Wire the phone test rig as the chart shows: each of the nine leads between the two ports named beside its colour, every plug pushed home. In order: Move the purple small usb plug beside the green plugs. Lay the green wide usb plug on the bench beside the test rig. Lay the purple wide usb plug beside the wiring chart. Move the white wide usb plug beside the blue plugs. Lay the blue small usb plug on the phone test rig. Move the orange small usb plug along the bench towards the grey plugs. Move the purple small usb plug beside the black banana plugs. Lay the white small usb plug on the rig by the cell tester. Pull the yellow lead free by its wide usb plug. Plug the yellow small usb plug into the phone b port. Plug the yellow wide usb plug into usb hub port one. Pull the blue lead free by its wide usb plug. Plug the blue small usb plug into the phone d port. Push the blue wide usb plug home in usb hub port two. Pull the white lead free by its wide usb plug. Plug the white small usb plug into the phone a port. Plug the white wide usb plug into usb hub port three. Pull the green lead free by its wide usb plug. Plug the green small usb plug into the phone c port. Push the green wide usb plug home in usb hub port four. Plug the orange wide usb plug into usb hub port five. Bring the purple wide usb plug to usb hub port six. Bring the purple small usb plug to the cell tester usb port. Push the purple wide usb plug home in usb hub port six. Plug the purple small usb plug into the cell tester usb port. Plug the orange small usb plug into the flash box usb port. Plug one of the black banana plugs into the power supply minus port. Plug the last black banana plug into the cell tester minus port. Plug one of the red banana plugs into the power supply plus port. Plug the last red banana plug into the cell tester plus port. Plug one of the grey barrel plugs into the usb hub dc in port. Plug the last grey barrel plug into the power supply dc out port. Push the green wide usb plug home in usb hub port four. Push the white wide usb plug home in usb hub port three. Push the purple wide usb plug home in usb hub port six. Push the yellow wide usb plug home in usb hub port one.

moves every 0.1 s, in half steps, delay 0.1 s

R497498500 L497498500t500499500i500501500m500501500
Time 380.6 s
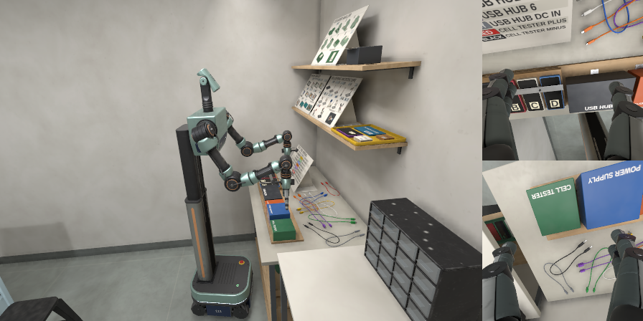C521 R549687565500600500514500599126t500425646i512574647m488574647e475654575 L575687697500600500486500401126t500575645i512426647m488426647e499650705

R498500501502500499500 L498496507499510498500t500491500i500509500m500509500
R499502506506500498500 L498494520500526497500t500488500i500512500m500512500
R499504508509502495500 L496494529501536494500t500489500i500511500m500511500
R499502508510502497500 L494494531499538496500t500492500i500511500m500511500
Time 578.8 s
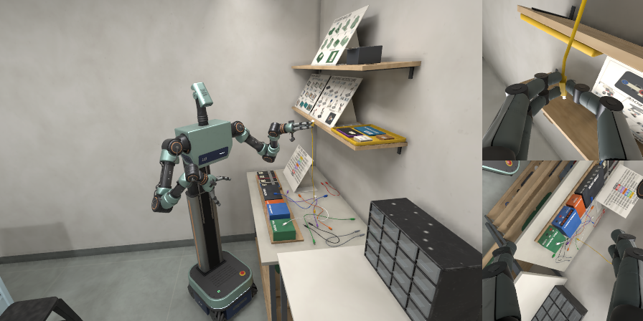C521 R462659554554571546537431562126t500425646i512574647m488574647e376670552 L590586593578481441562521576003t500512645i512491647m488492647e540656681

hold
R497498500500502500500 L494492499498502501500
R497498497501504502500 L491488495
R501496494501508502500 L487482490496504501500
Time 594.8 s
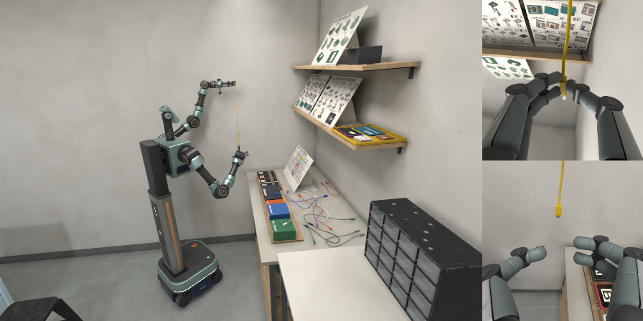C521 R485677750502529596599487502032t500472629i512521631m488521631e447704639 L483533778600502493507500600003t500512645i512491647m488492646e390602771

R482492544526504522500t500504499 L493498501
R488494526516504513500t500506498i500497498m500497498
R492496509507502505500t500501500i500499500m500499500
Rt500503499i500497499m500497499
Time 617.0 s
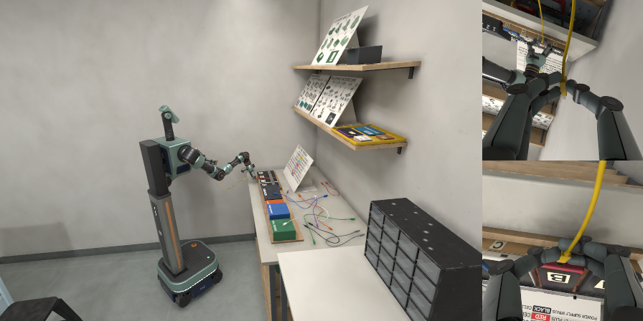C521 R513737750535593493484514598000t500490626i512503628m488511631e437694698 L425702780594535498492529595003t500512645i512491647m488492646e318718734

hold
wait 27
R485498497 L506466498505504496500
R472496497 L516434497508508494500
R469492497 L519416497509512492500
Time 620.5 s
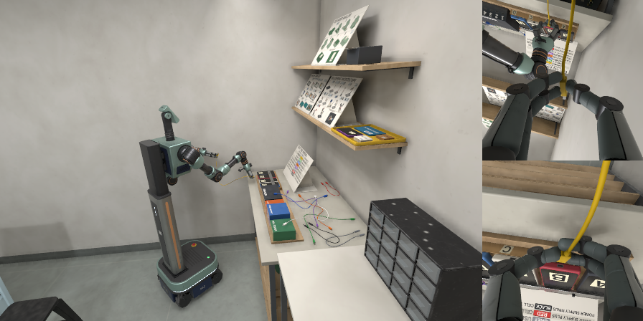C521 R507733750535593493484514598000t500490626i512503628m488511631e432697699 L430682780595529492502521598003t500512645i512491647m488492646e331718744

R498470504519514510500 L508416494513510494500
R496482508524520514500 L506416495513508494500
R495484512526522515500 L506414495515506496500
R493482514526522515500 L505416493515506496500
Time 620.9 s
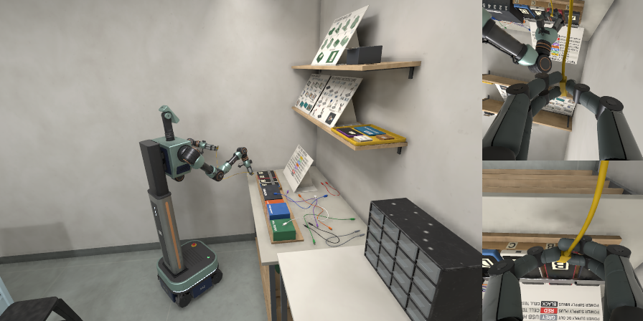C521 R506726752529596501492502600000t500490626i512503628m488511631e435695698 L432665779596527488509511599003t500512645i512491647m488492646e344715754

R493480514526520515500 L506414495515506496500
R492478515526520515500 L506414498513504497500
R488476517528522515500 L506414498512502495500
R487476519527522517500 L509416498512502495500
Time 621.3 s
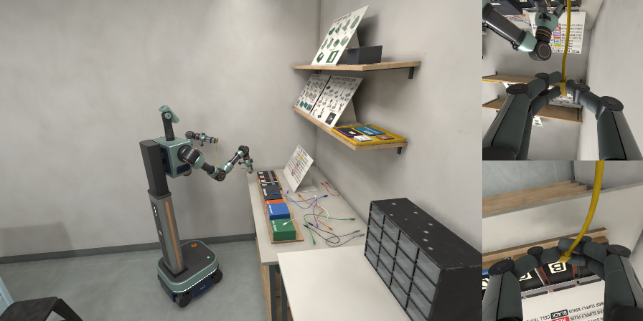C521 R504722755520597515509483598000t500490626i512503628m488511631e439695696 L433647778596525487513501599003t500512645i512491647m488492646e360706764

R485476520527520517500 L512416498511502494500
R487472522527520517500 L514418501509502495500
R485472523527520517500 L517416502509502495500
R484470524527520517500 L520416502506500495500
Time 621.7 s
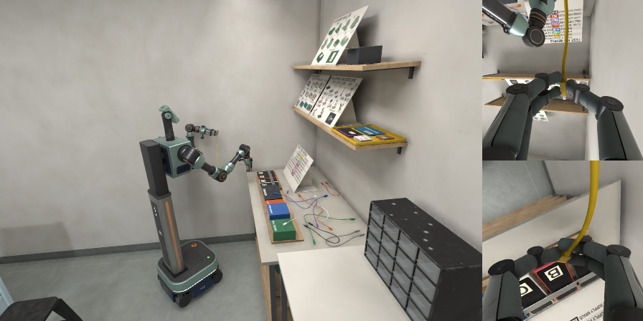C521 R502717760512594531527467591000t500490626i512503628m488511631e441695693 L436630778596523487515493599003t500512645i512491647m488492646e373694772

R482470523527518519500 L521420501503500495500
R482468523527518519500 L526420500503500495500
R482468523527518519500 L528420500
R480468522527518519500 L530422498502500496500
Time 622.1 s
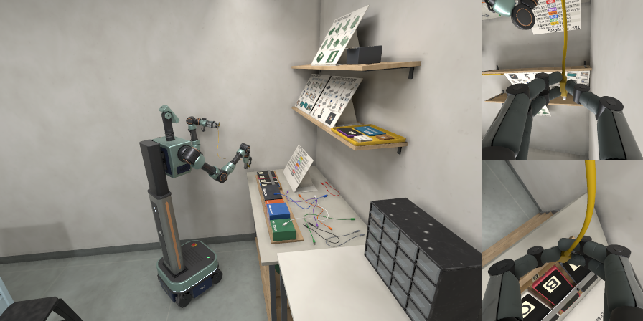C521 R498711766505588547544456578000t500490626i512503628m488511631e443696691 L441613779597520488515489598003t500512645i512491647m488492646e384679776

R480466519525518521500 L531424497501502494500
R480466519525518521500 L534426497
R480466519525518521500 L537426498499500496500
R480464519526518522500 L540426495499500496500
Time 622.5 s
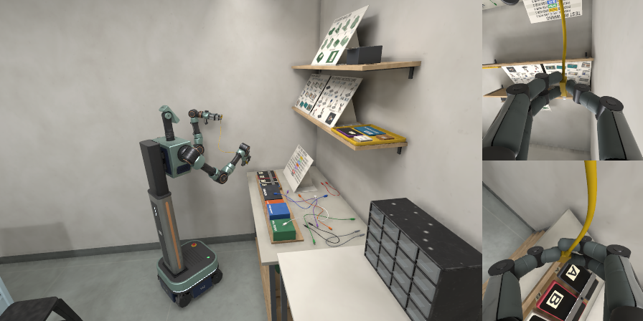C521 R495704771500578562560450562000t500490626i512503628m488511631e442697689 L449597779597518487516488598003t500512645i512491647m488492646e391665778

R480464517525516524500 L540428495499500496500t500485493i500512494m500512495
R479464515525516524500 L542428494497500497500t500483492i500514493m500513494
R480466514525516524500 L542426494496500495500t500482491i500515493m500515493
R482466513525514524500 L542428494498500494500
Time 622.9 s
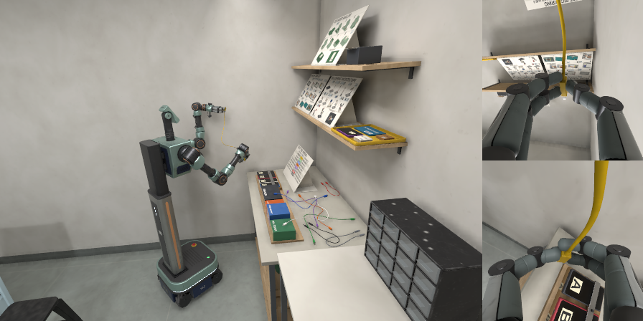C521 R491697775497566575576452545000t500490626i512503628m488511631e441700686 L458582778598516486516489598003t500512645i512492647m488492646e395651777

R482464513523514525500 L543430495498498494500
R482464510523514525500 L545430494496498495500
R484466506523514525500 L542430494496498495500
R484466503523514525500 L540426495496496495500
